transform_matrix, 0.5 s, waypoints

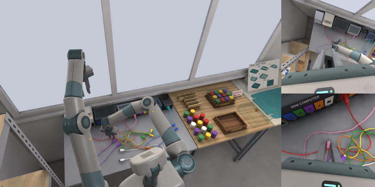R 629 2 23, 16 -14 -98, -65 -76 0, 23. L 644 119 572, 0 0 -100, 25 -97 0, 30. Base. Camera -183 212 1348, 61 -35 -71, -47 -88 3
right matrix: 0.740 -0.652 0.163 0.629 -0.637 -0.758 -0.140 0.002 0.215 0.000 -0.977 0.023; gripper: 0.023
left matrix: 0.967 0.255 0.005 0.644 0.255 -0.967 0.002 0.119 0.005 0.000 -1.000 0.572; gripper: 0.030
base: 0.000 0.000 0.000

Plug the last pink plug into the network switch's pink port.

right matrix: 0.740 -0.652 0.163 0.629 -0.637 -0.758 -0.140 0.002 0.215 -0.001 -0.977 0.019; gripper: 0.000
left matrix: 0.967 0.255 0.005 0.644 0.255 -0.967 0.003 0.119 0.005 -0.001 -1.000 0.572
